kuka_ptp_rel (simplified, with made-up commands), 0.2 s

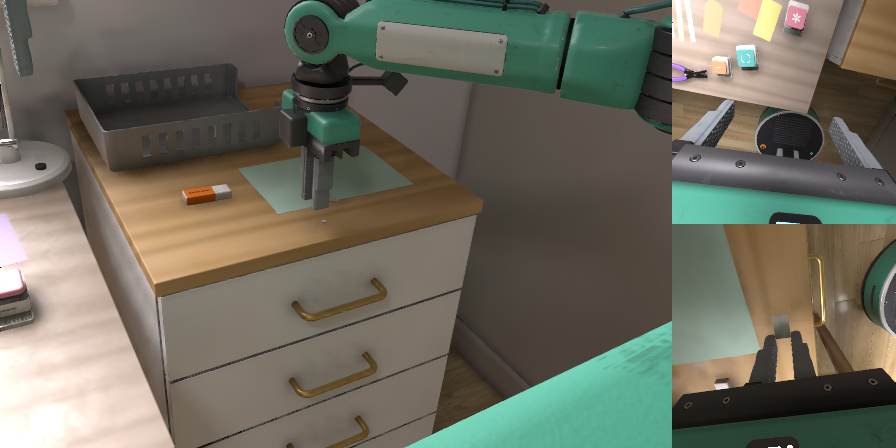R joints 84 28 -88 66 86 -87 130, 739 -203 44, 0 0 -100, -100 2 0, 17. L joints 110 29 -96 77 106 -97 48, 673 168 271, 0 0 -100, 0 -100 0, 110. Torso joints 547. Camera 126 163 442, 71 -47 -52, -51 -86 6

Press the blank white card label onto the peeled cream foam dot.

R: PTP_REL {A1 -0.72, A2 0.85, A3 -0.65, A4 0.02, A5 1.93, A6 2.96, A7 -0.94}
R: GRIP(15.9)
